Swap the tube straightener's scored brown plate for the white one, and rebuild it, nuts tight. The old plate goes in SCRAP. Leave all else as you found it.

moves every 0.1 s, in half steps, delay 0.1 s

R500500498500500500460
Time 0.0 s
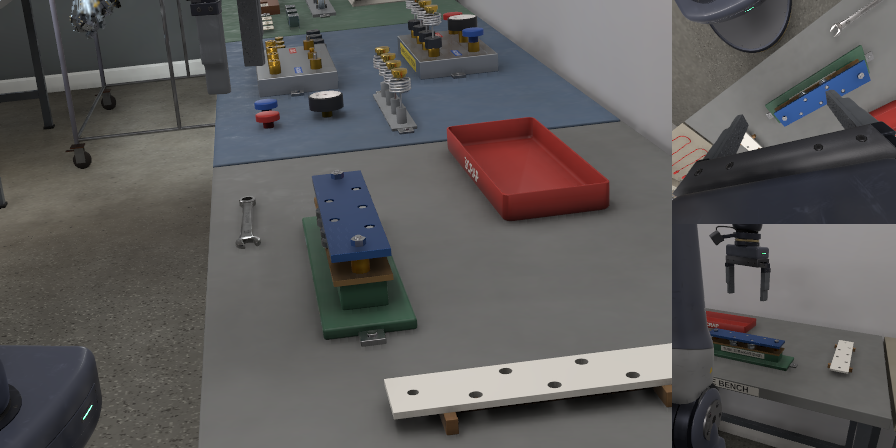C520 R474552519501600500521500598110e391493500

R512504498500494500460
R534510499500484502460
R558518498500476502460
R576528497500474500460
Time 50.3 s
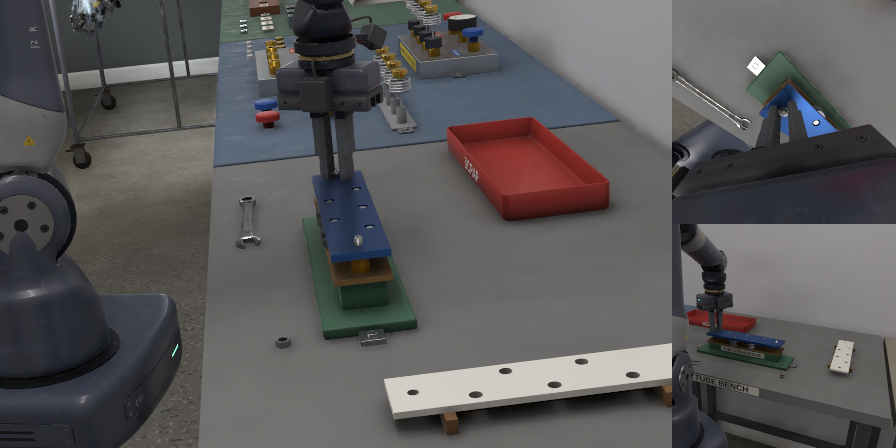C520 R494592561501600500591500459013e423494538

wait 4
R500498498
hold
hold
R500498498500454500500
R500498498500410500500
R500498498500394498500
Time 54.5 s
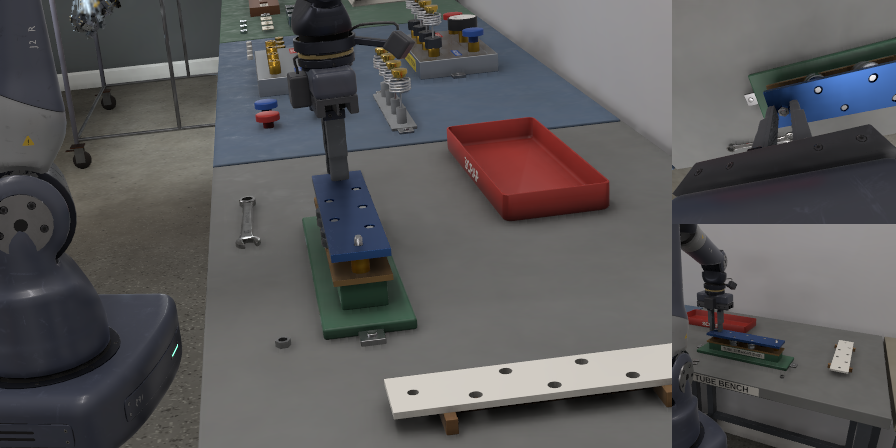C520 R494592561501600501515500401019e422494537

hold
R498500500500546502500
R498500500500590502500
R500500498500606500500
R500498498500608500500
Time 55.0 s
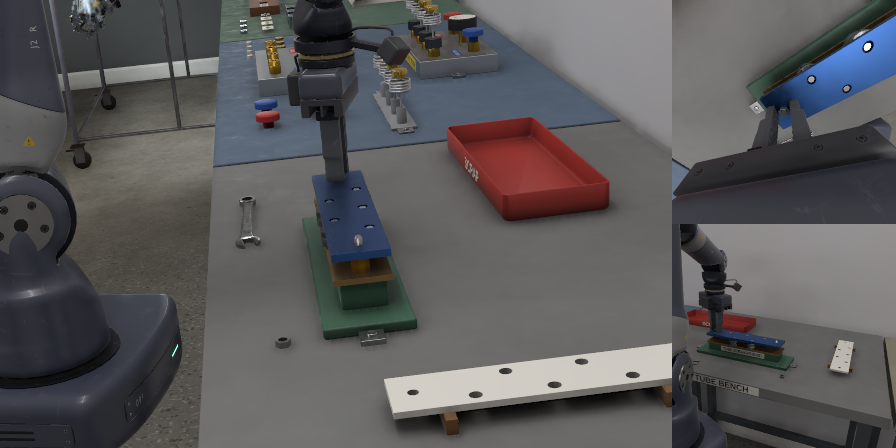C520 R494592561501600500473501404019e423494538

R498498498500608500500
R498500498500606500500
R500500498500608500500
R500498500500608500500
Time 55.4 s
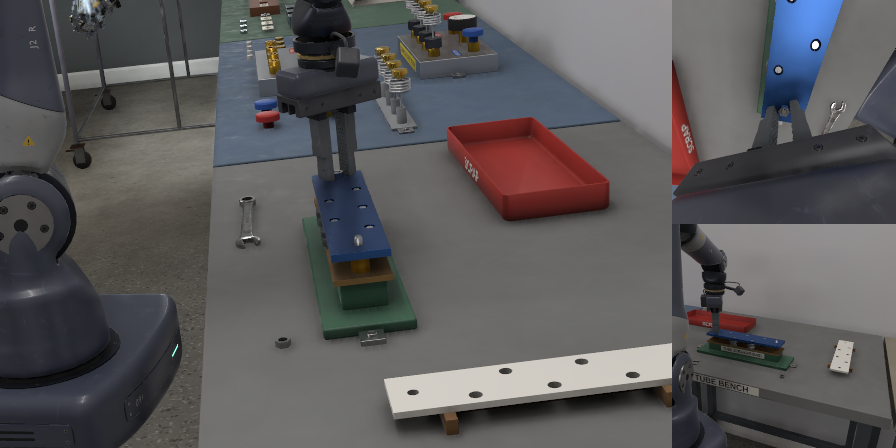C520 R494592561501600500412501452019e422494537

R500498500500610500500
R498500498502608500500
R498500498502606500500
R500498498500606500500
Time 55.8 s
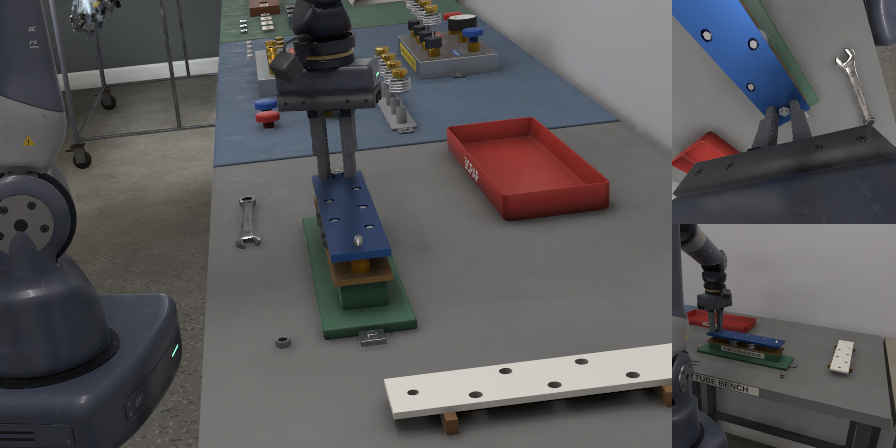C520 R494592561501600501405501532019e422494537

R500498500500608502500
R500500500500608502500
R500500498500608500500
R498500498500606500500
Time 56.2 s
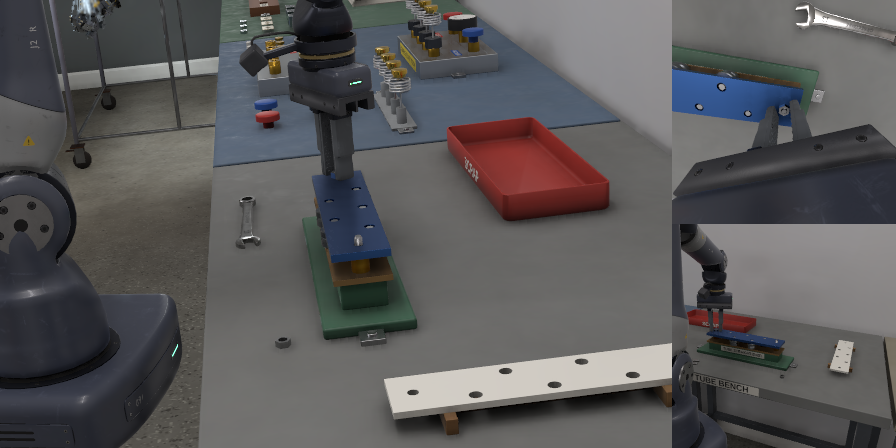C520 R494592561501600500457500590019e423494537

R498498498500606500500
R500498500500608500500
R500500500502610500500
R498500498502608500500
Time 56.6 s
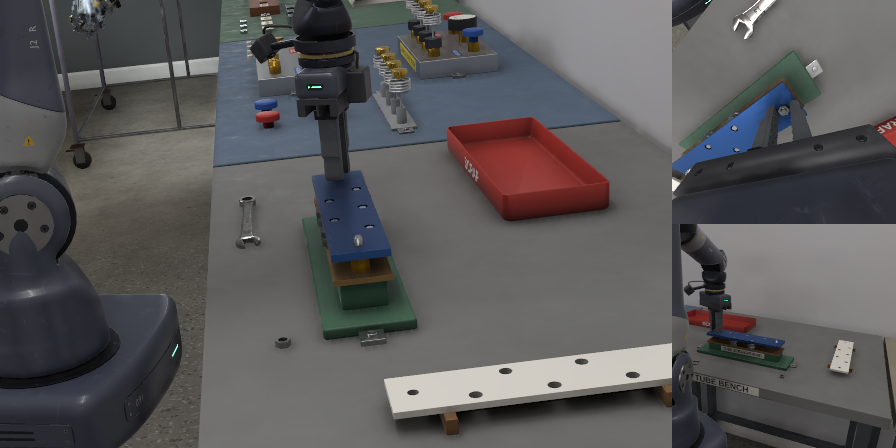C520 R494592561501600500535500594019e422494537

R498498498500608500500
R500498498500608500500
R500500500500606500500
R500500498500608500500
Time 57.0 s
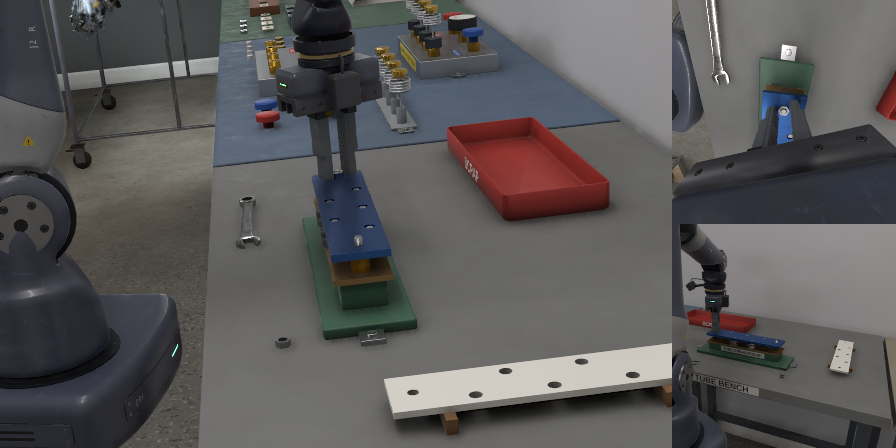C520 R494592561501600501592499540019e422494537

R498500498500608500500
R498500498502602500500
R500498500502564500500
hold
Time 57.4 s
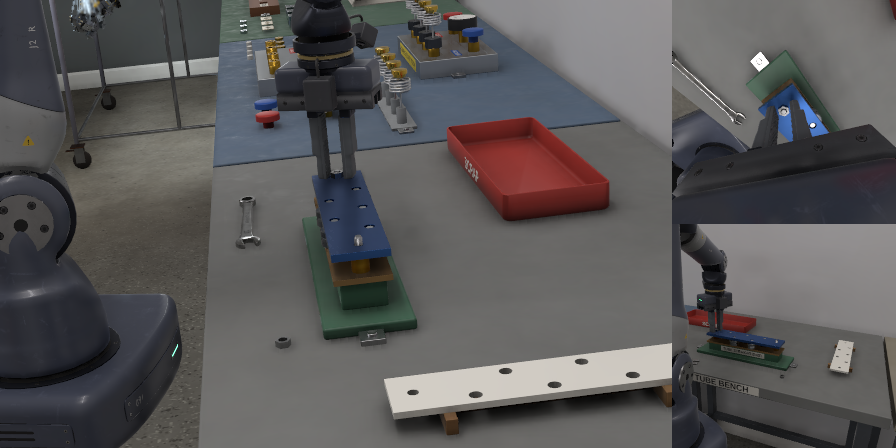C520 R494592561501600501594499467019e422494537

hold
R498500498500500500481
hold
hold
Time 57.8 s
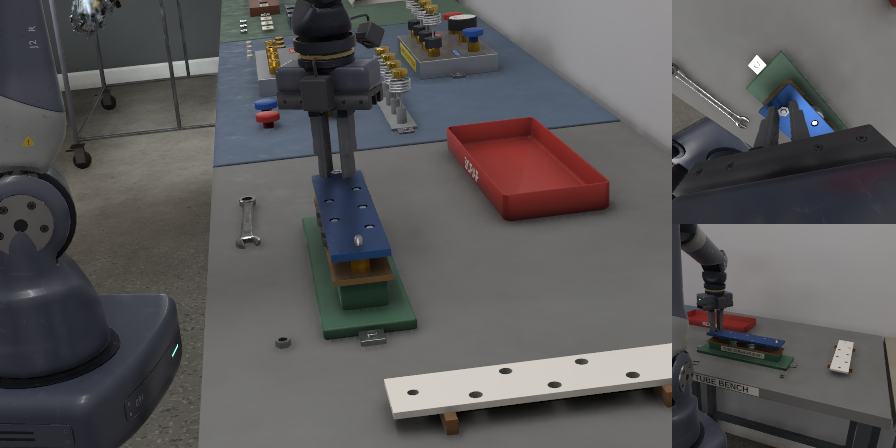C520 R494592561501600501593500463013e422494537

hold
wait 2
R500500498500456500500
R500500498500410500500
R500500498500392500500
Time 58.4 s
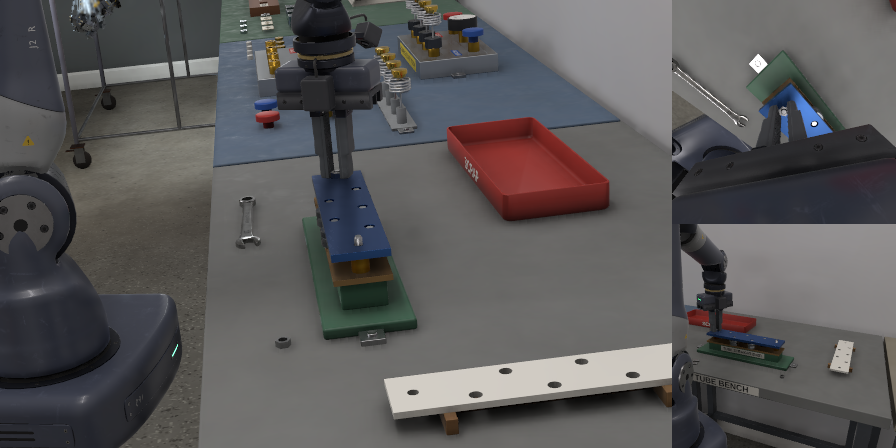C520 R494592561501600501597500475012e422494537

R500500498500394498500
R500500498500392498500
R500500498500392498500
R500500498500392498500
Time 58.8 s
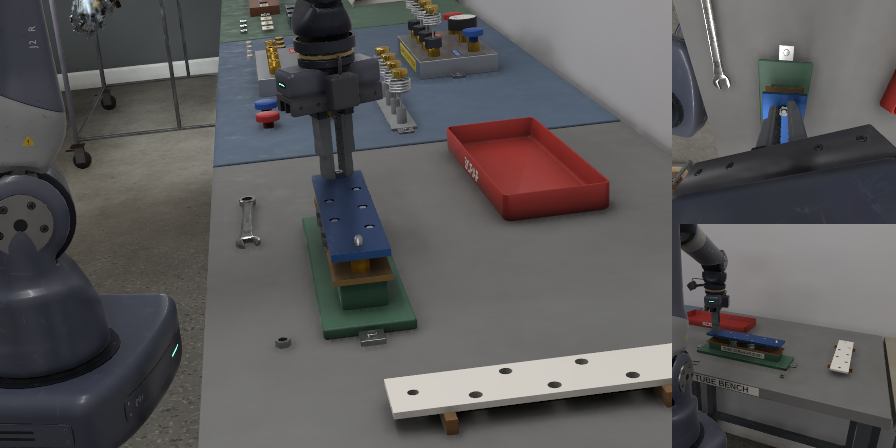C520 R494592561501600501585499552012e422494537

R500500498500392498500
R500500498500392498500
R500500498500392500500
R500500498498392500500
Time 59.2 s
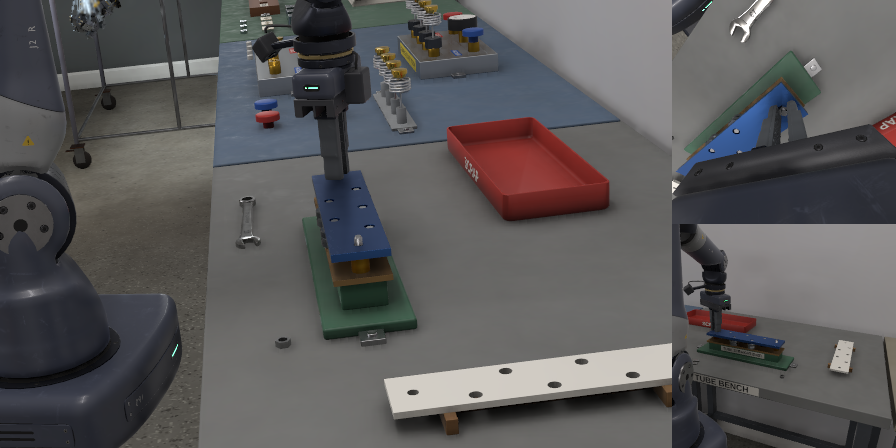C520 R494592561501600501521499598012e422494537

R500500498500394498500
R500500498500392498500
R500498498500392498500
R500500498500392500500
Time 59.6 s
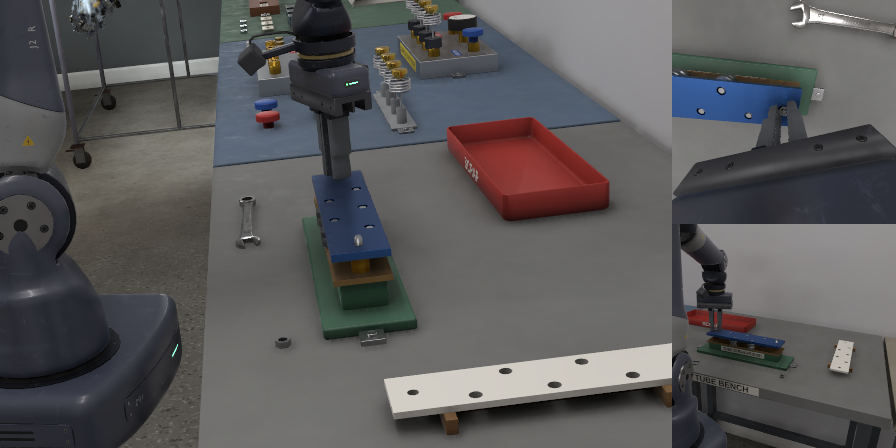C520 R494592561501600501444500583012e422494537

R500500498500392500500
R500500498500394498500
R500500498500392498500
R500500498500392498500
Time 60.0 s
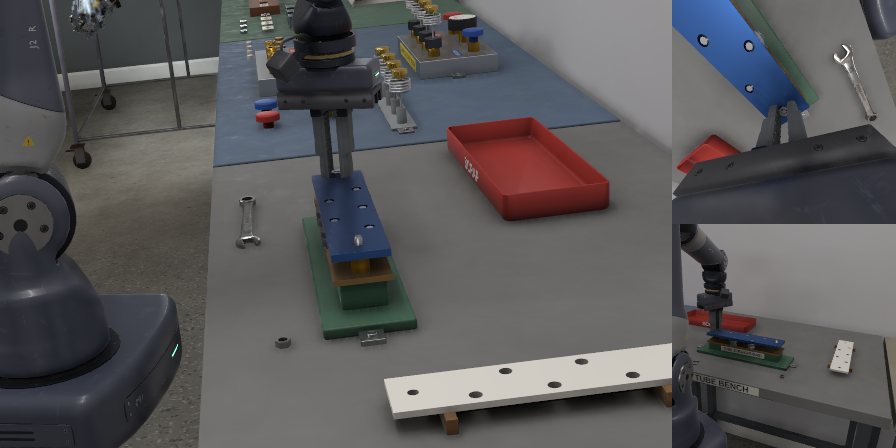C520 R494592561500600501402500518012e422494537

R500500498500392498500
R500500498500392498500
R500498498500394498500
R500498498500394498500
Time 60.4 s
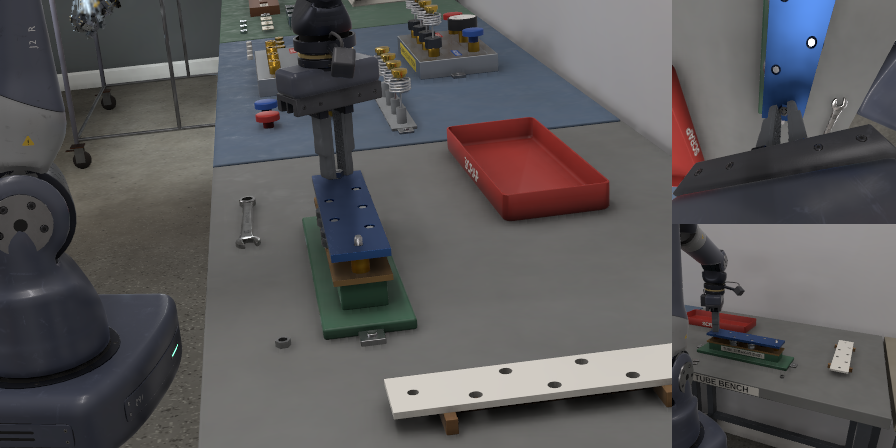C520 R494592561501600501419501441012e422494537

R500498498500392498500
R500500498500390498500
R500500498500400498510
R500500498500438500507
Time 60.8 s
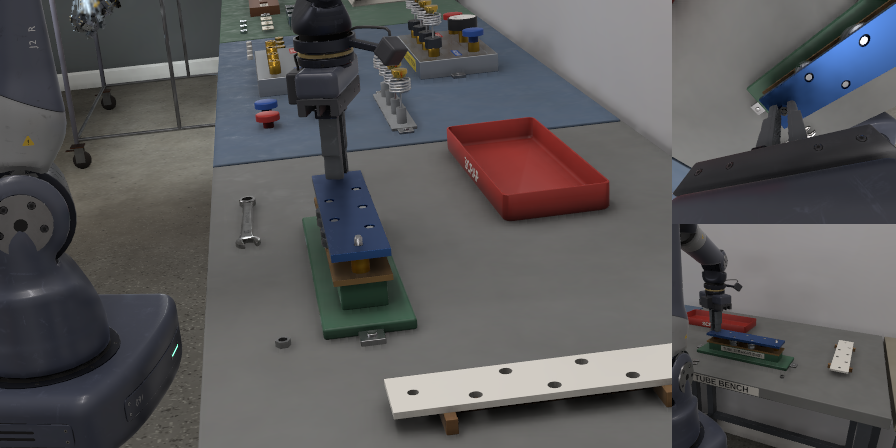C520 R494592561501600501487501401012e422494537

R500498498500478500500
hold
hold
hold
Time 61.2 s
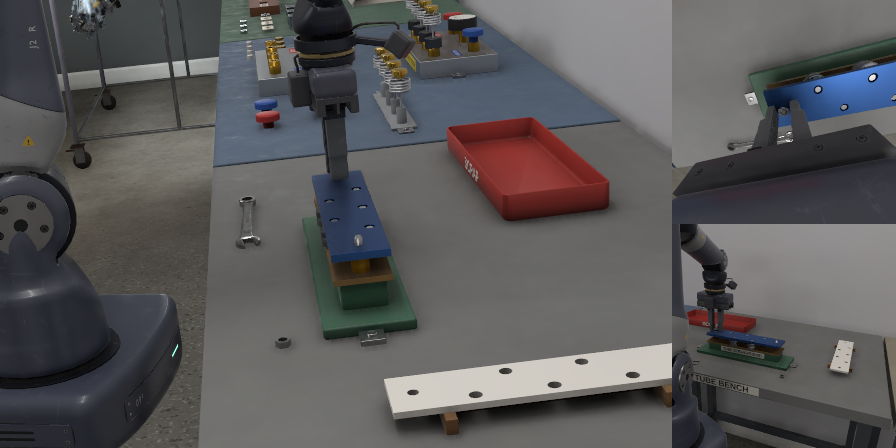C520 R494591561501600501515501401019e422494537

R498500500500546500500
R498500500500590500500
R500500498500606500500
R500500498500606500500
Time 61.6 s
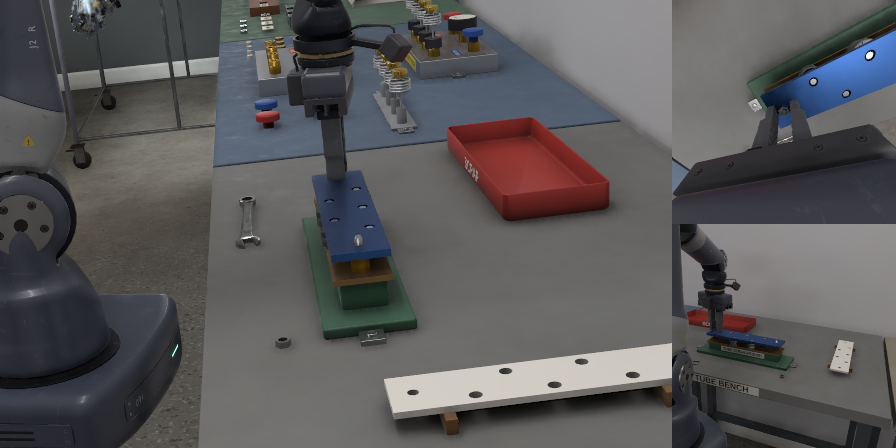C520 R494592561501600501482501402019e422494537

R500500498500608500500
R498498500500608500500
R498498500500608502500
R500500500500608502500
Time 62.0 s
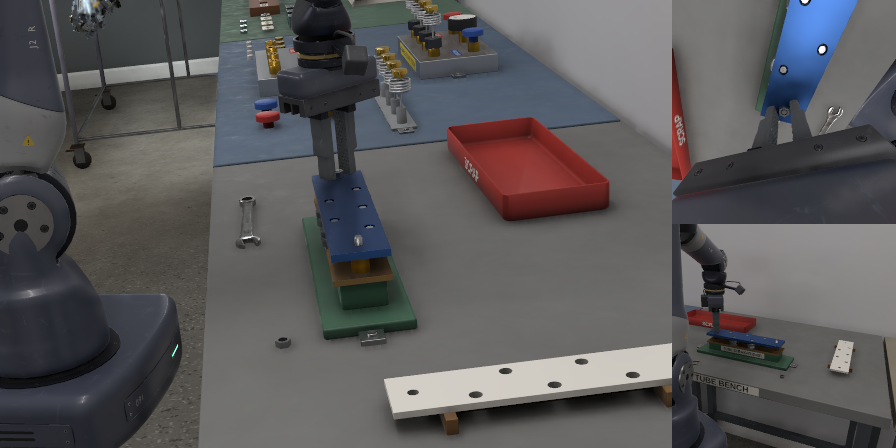C520 R494592561501600500417501444019e422494537

R500500498500606500500
R500500498500608500500
R498498498500608500500
R500498498500608500500
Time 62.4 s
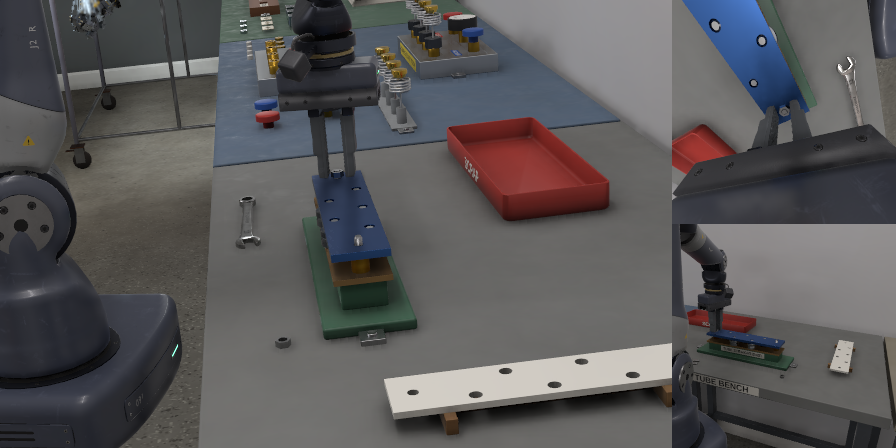C520 R494592561501600500402501521019e422494537

R498500500500608500500
R500500500502608500500
R500500498502608500500
R500498498500610500500
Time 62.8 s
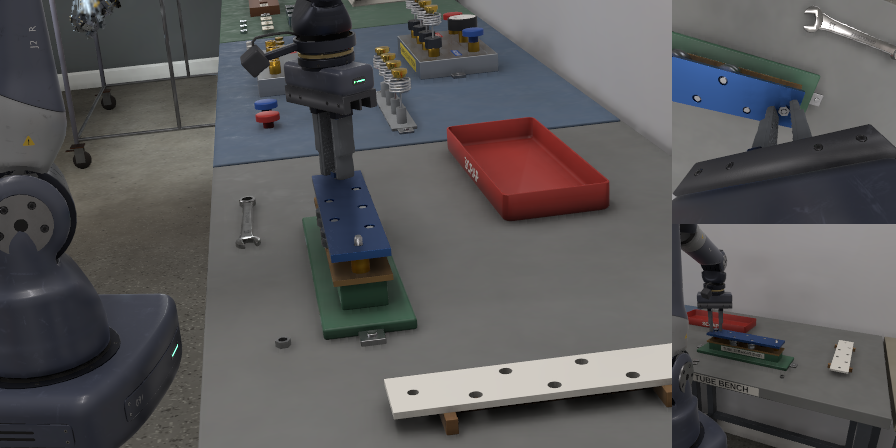C520 R494592561501600500447500585019e422494537

R498498498500608500500
R498500500500608500500
R498500498500608500500
R500500498502608500500
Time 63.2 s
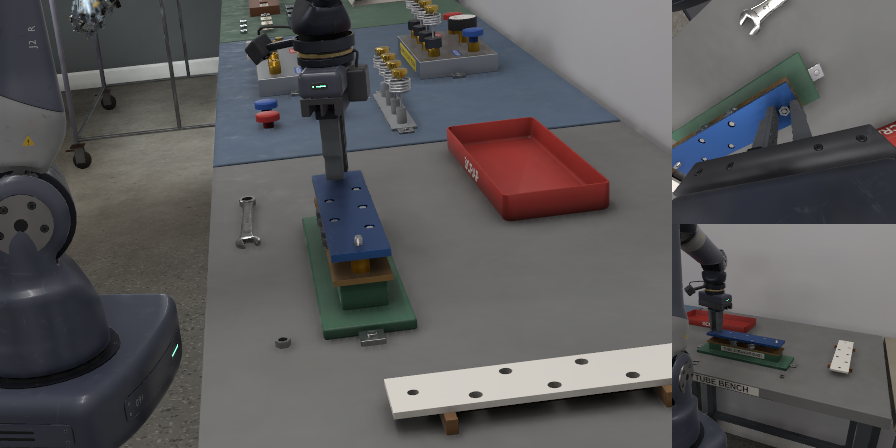C520 R494592561501600500525499597019e422494537

R500498498502606500500
R500498500500608502500
R500500500500606502500
R498500498500608500500
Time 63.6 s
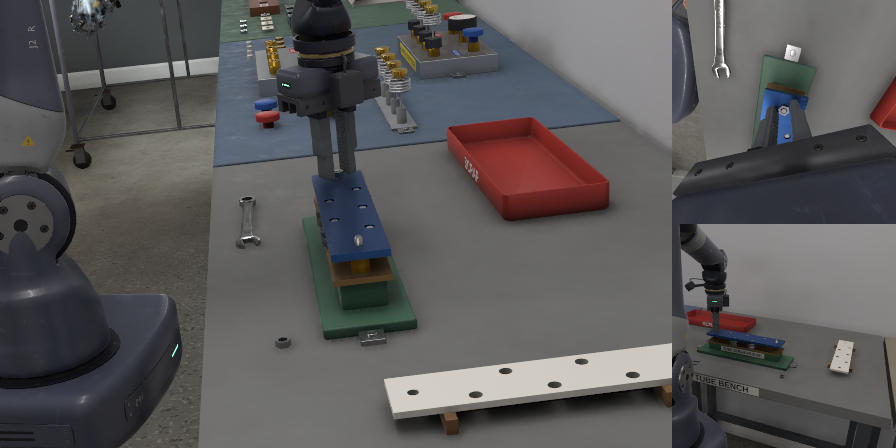C520 R494591561501600501587499549019e422494537

R498500498500608500500
R500498500500600500500
R500498500500562500500
R498500498500524500500
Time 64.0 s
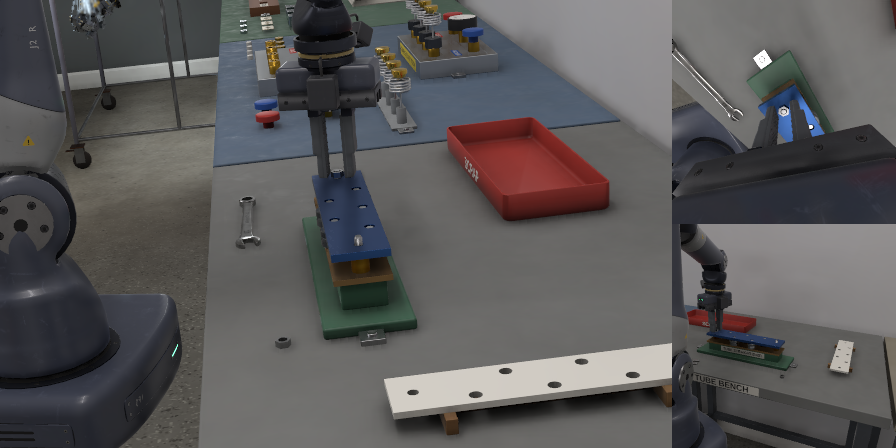C520 R494592561501600501596500473019e422494537

R498500498
R500500498500500500481
hold
hold
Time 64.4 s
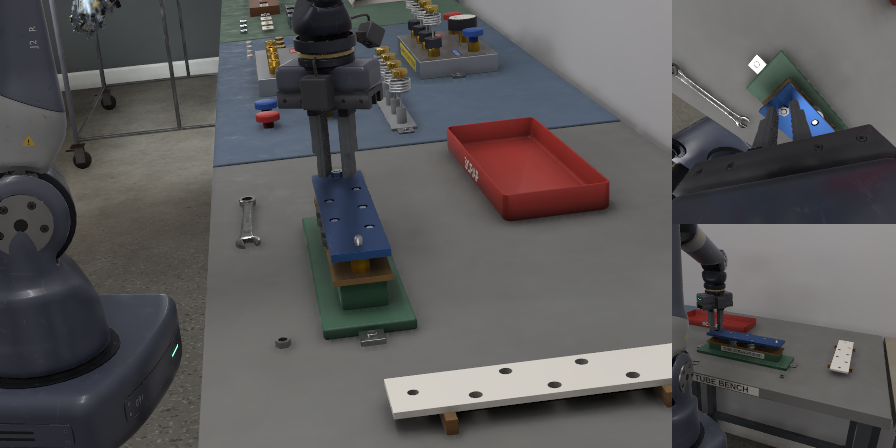C520 R494592561500600500593500463019e422494537

hold
hold
hold
R500498498500454498500
R500498498500410498500
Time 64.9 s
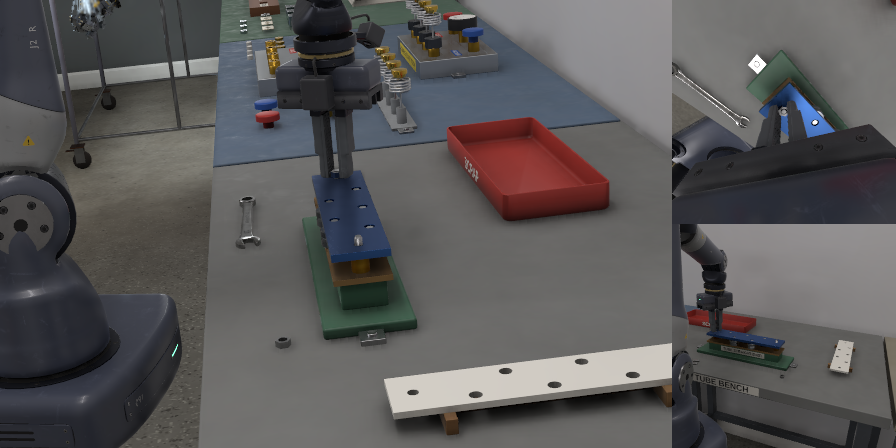C520 R494592561500600500593500463012e422494537

R500498498500394500500
R500498498500392500500
R500498498500394500500
R500498498500392500500
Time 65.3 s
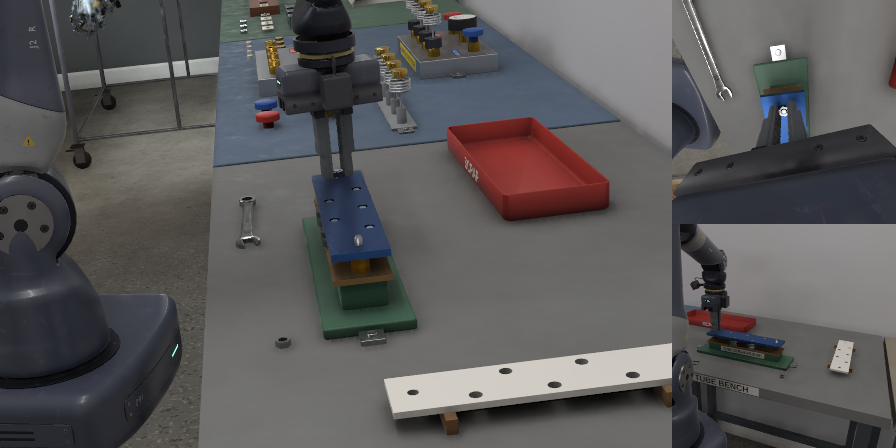C520 R494592561501600500594499534012e422494537

R500498498500392500500
R500498498500392500500
R500498498500390500500
R500498498500392498500
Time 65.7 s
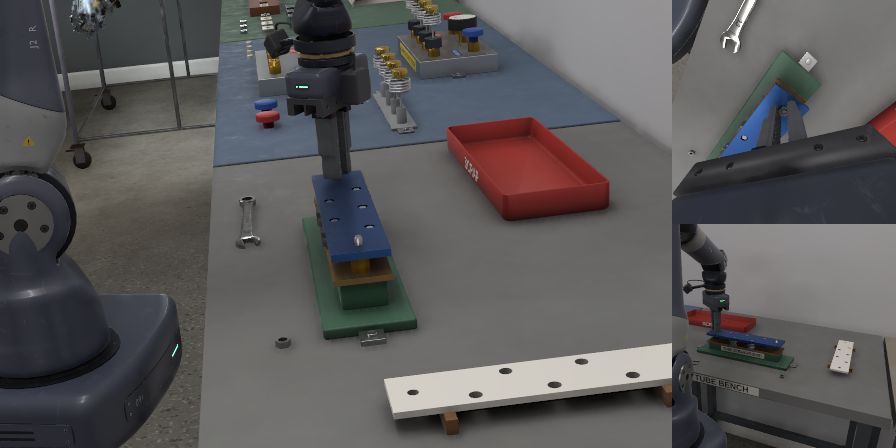C520 R494592561501600500541499591012e422494537

R500498498500392498500
R500498498500392500500
R500498498500390500500
R500498498500392500500
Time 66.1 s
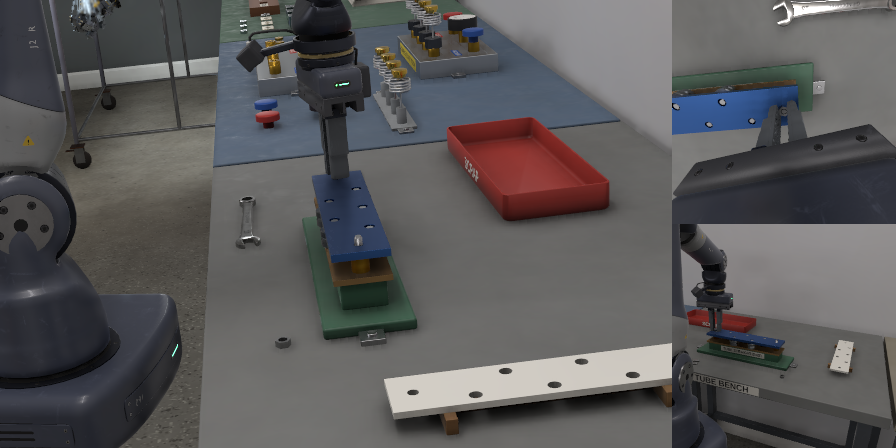C520 R494592561501600501462500593012e422494537

R500498498500392498500
R500498498500392498500
R500498498500390498500
R500498498500392500500
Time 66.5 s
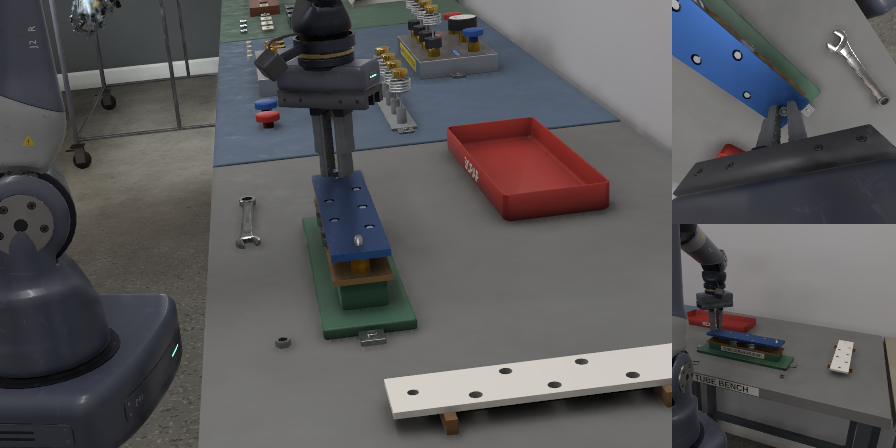C520 R494592561501600501407500537012e422494537

R500498498500392500500
R500498498500392498500
R500498498500392498500
R500498498500394498500
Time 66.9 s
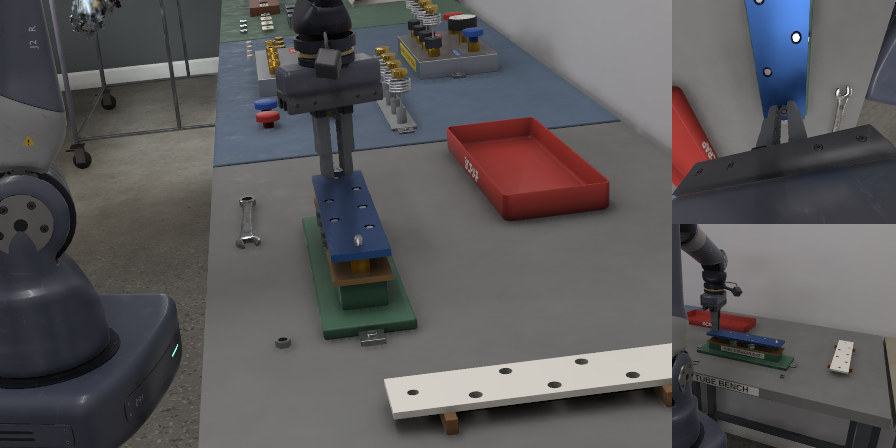C520 R494592561500600501409501458012e422494537

R500498498500394498500
R500498498500392498500
R500498498500390498500
R500498498500398498510
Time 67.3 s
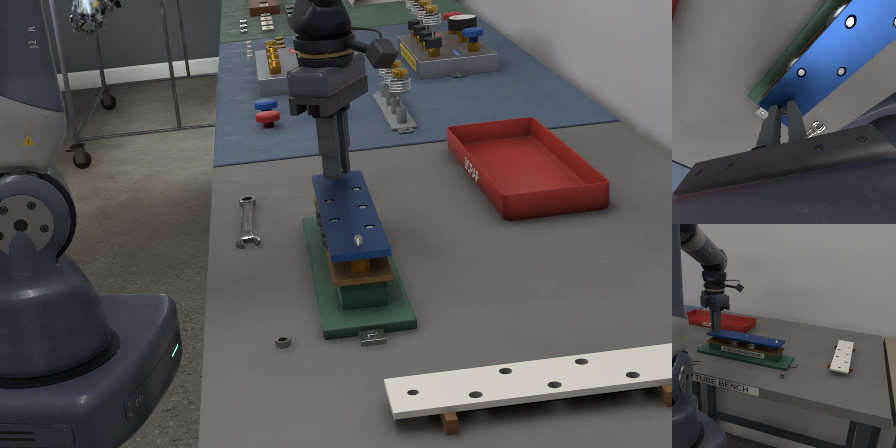C520 R494591561501600501467501406012e422494537

R500498498500438500507
R500498498500478500500
hold
hold
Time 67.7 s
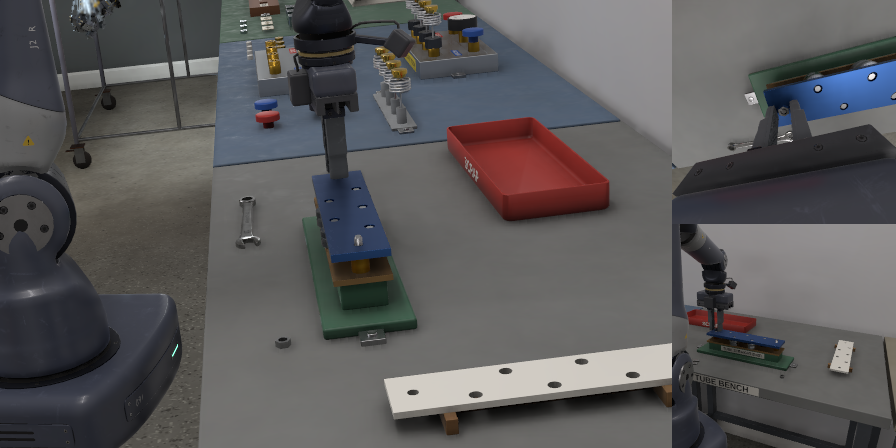C520 R494591561501600500515500401019e422494537

hold
R498500500500546500500
R498500500500590500500
R500500498500606500500
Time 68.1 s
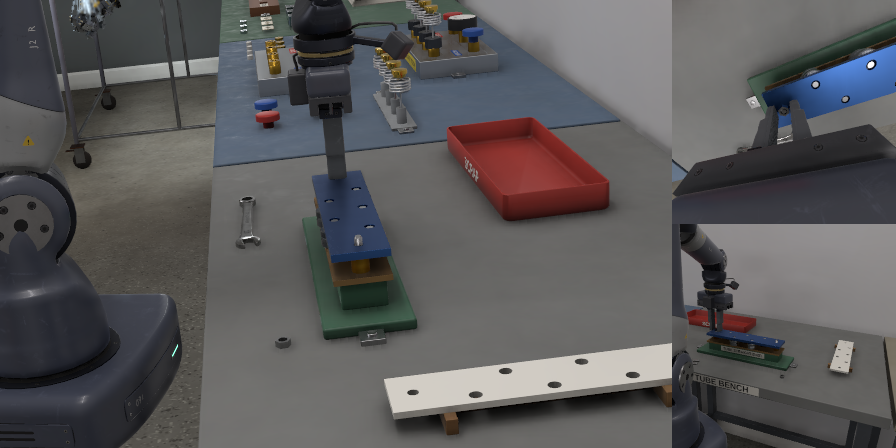C520 R494591561501600500492500400019e422494537

R500500498500606500500
R500500498500608500500
R498498500500608500500
R498498500502608500500
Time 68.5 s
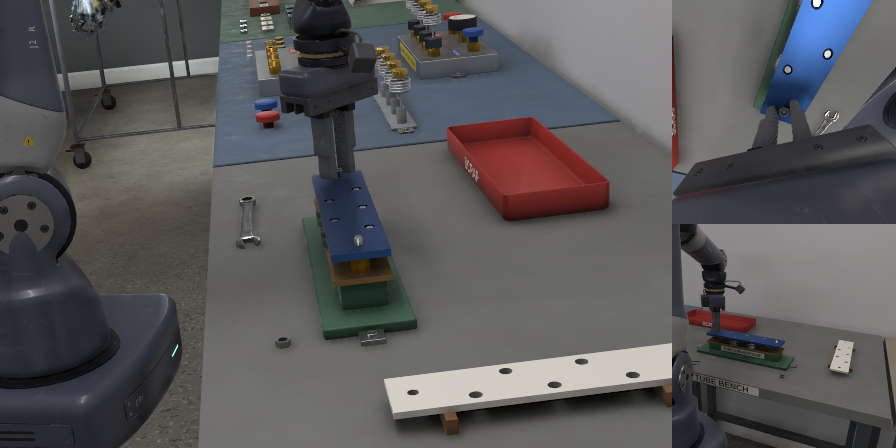C520 R494591561501600500423501437019e422494537

R500498498502606500500
R500500498500608502500
R500500498500608502500
R500500500500608500500
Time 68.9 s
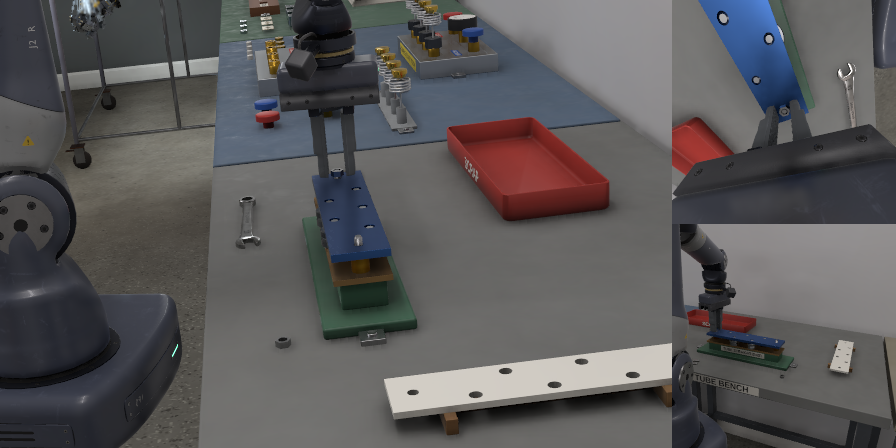C520 R494591561501600501401500512019e422494537

R498498498500608500500
R498498498500608500500
R500500498500606500500
R500500500500606500500
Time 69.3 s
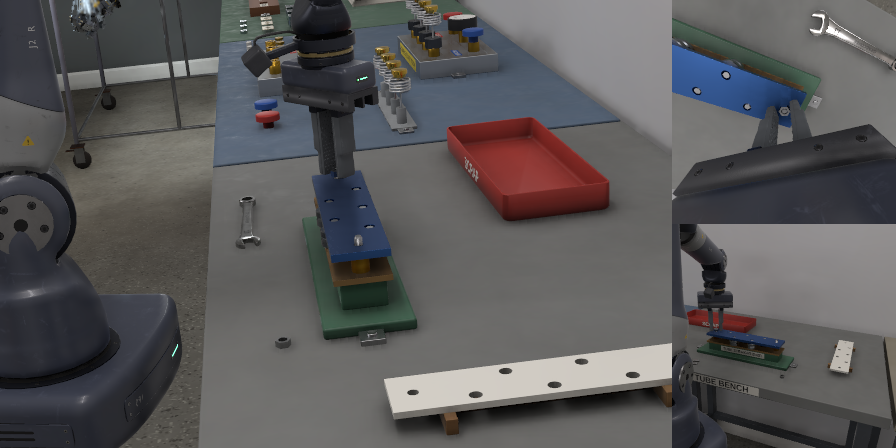C520 R494591561501600500440500580019e422494537

R500500500502608500500
R498498498502608500500
R498498498500608502500
R500500498500610502500
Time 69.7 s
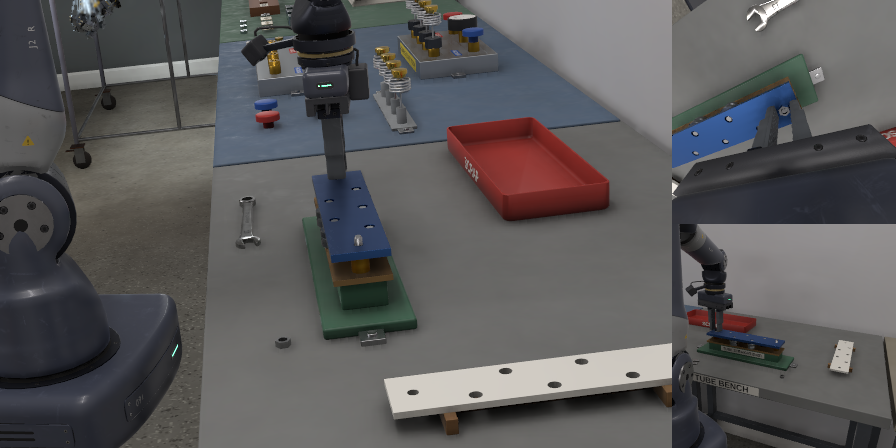C520 R494591561501600501515499599019e422494537

R500500500500608500500
R498500500500608500500
R498498498500608500500
R500500498500608500500
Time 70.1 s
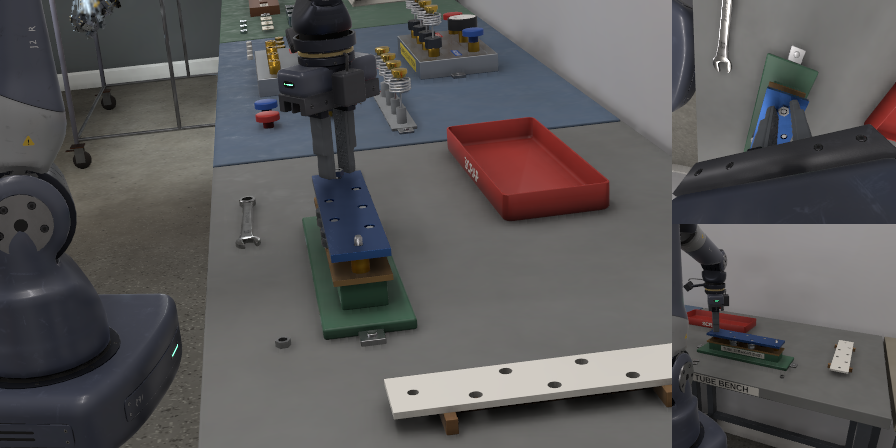C520 R494591561501600500582499557019e422494537

R500500498500606500500
R500500500500608500500
R498498500500600500500
R498498498500562500500
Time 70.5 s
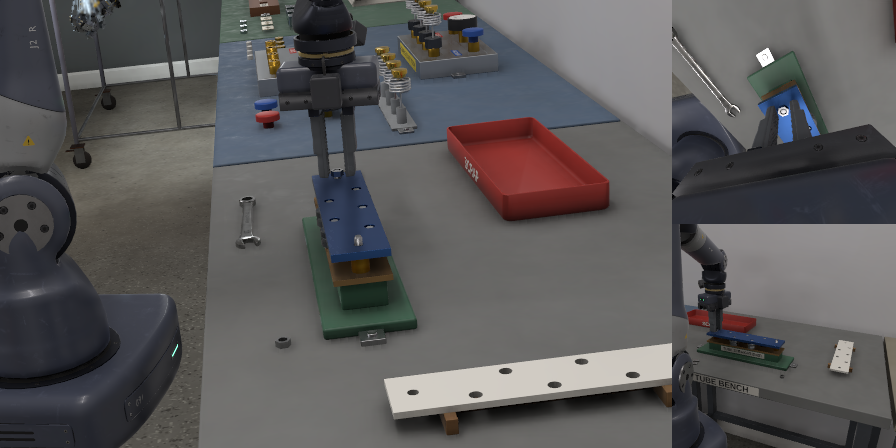C520 R494591561501600500598499481019e422494537

R500498498500524500500
hold
R500500500500498500481
hold
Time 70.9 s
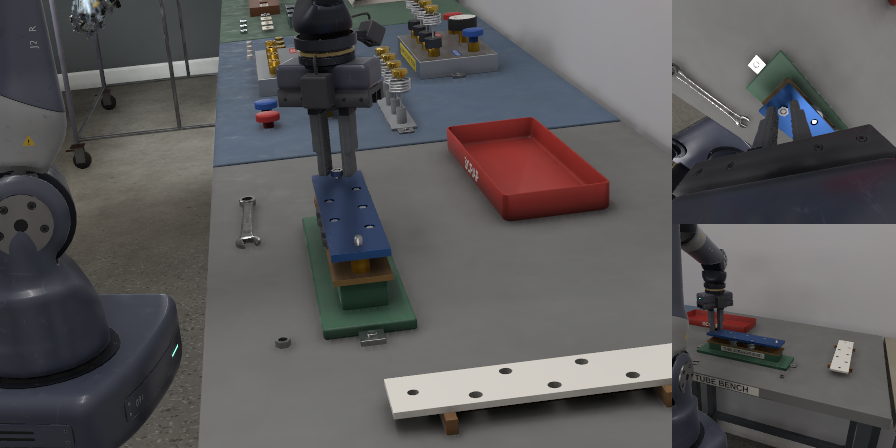C520 R494591561500600500593500463019e422494537

R498500498
hold
hold
hold
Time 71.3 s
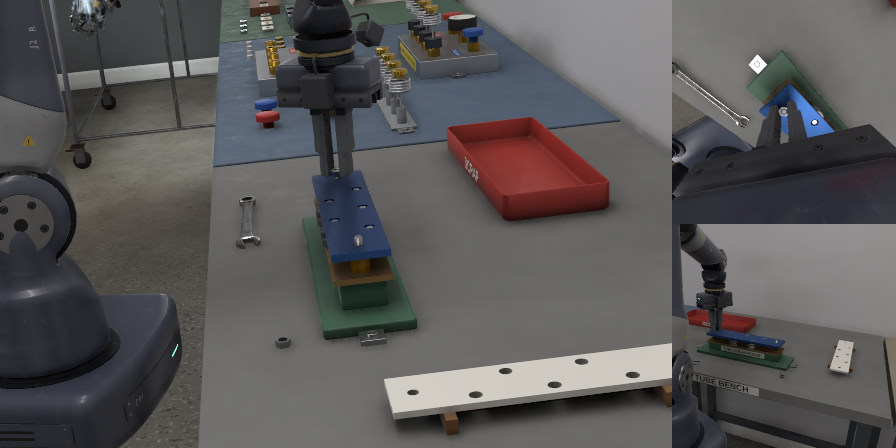C520 R494591561501600500593500463012e422494537

R500500498500456500500
R500500498500412500500
R500500498500394498500
R500500498502394498500
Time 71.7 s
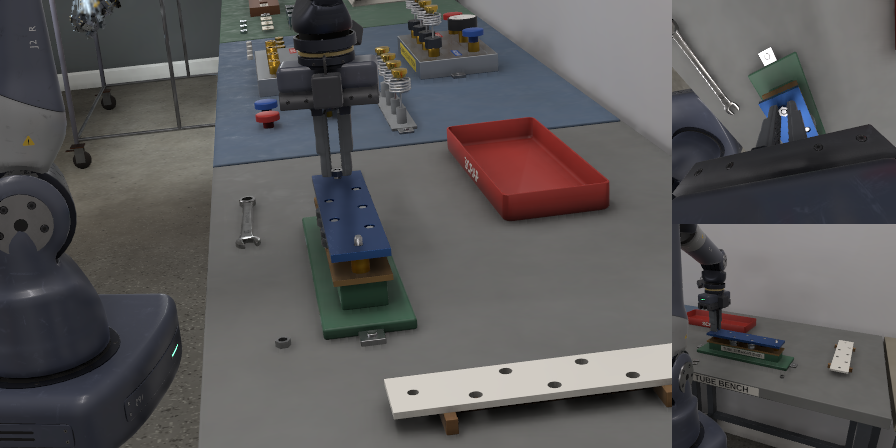C520 R494591561501600500600499504012e422494537

R500500498500392500500
R500500498500392500500
R500500498500392500500
R500500498500390500500
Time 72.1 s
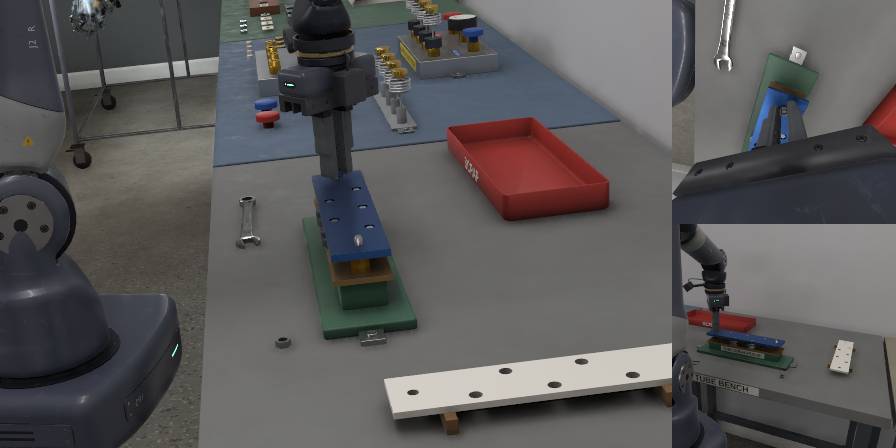C520 R494591561501600501566499575012e422494537

R500500498500392498500
R500500498500394498500
R500500498500392500500
R500500498500390500500
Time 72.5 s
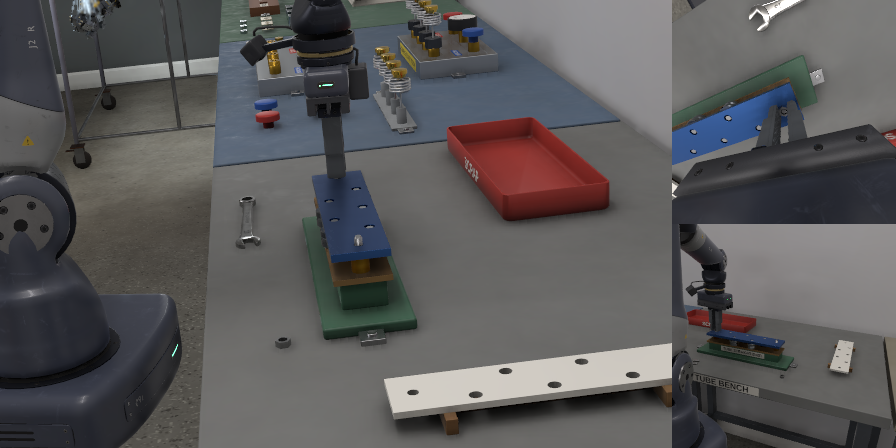C520 R494591561501600501492499600012e422494537

R500500498500392498500
R500500498500392498500
R500500498500394500500
R500500498500392500500
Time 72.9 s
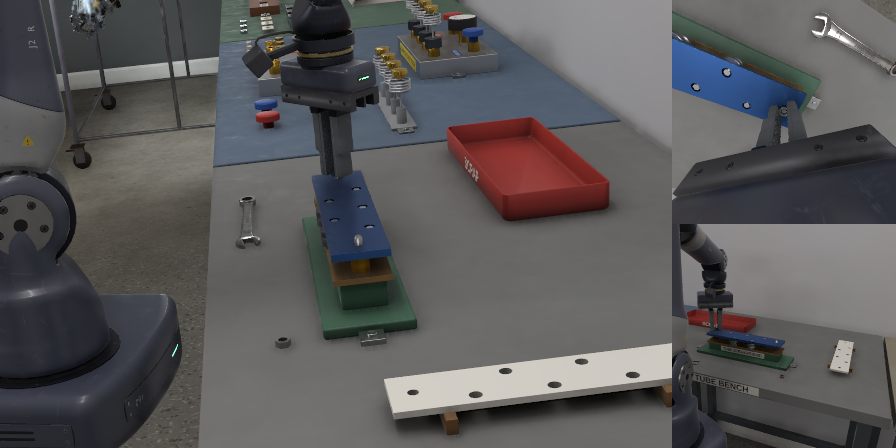C520 R494591561501600501422500563012e422494537

R500500498500392498500
R500500498500394498500
R500500498500392498500
R500500498500390498500
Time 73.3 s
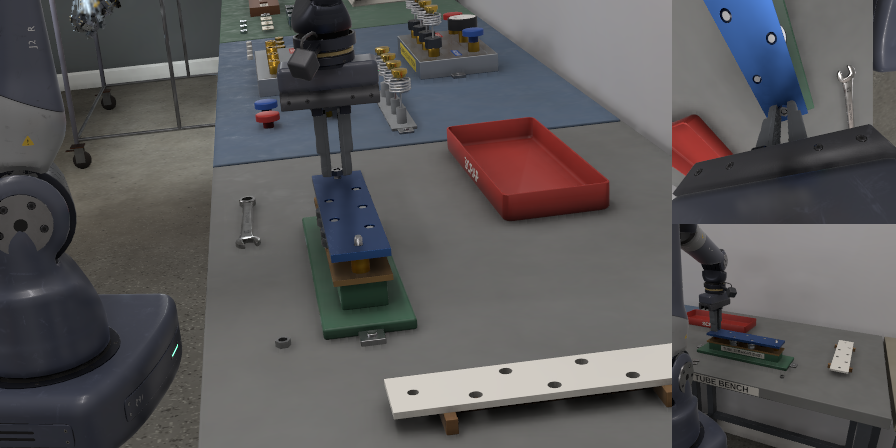C520 R494591561501600501401501488012e422494537

R500500498500394498500
R500500498500394498500
R500500498500390500500
R500498498500392500500
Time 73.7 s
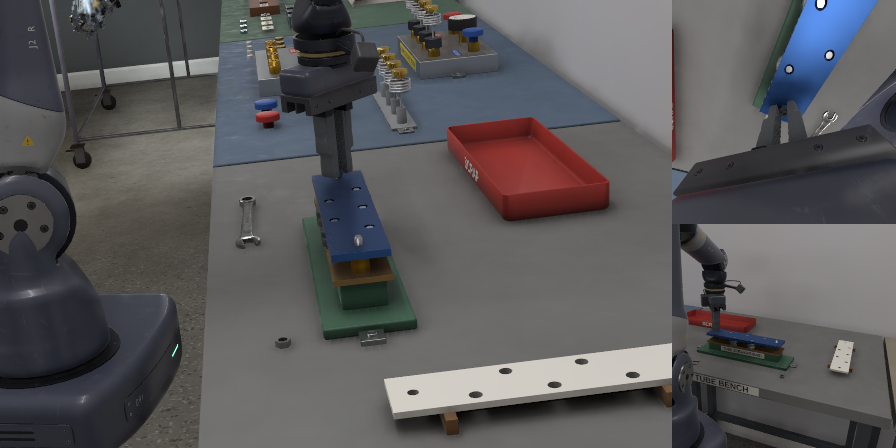C520 R494591561501600501440501420012e422494537

R500500498500394498500
R500500498500398498510
R500500498500438498507
R500498498500478500500
